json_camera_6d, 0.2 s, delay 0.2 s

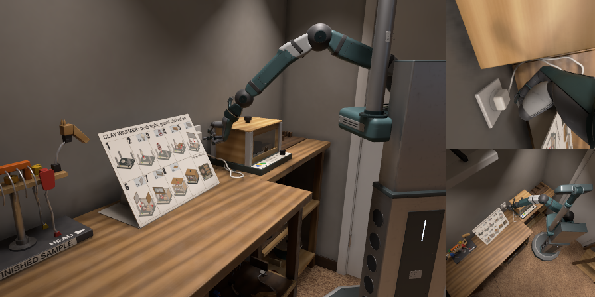R -76 -49 1396, -95 27 15, 31 89 33, 0, tips 25 47 83, 17 51 126, 6 43 76. Base. Camera 471, 0 -96 -27
{"arm": {"position": [-0.076, -0.049, 1.396], "rotation": [0.043, -0.363, 0.931, 0.308, 0.891, 0.334], "gripper": 0.000, "thumb": [0.025, 0.047, 0.083], "index": [0.017, 0.051, 0.126], "middle": [0.006, 0.043, 0.076]}, "base": [0.000, 0.000, 0.000]}

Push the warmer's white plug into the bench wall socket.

{"arm": {"position": [-0.079, -0.049, 1.398], "rotation": [0.043, -0.364, 0.931, 0.308, 0.891, 0.334], "gripper": 0.000, "thumb": [0.021, 0.045, 0.081], "index": [0.017, 0.047, 0.124], "middle": [0.006, 0.043, 0.075]}, "base": [0.000, 0.000, 0.000]}
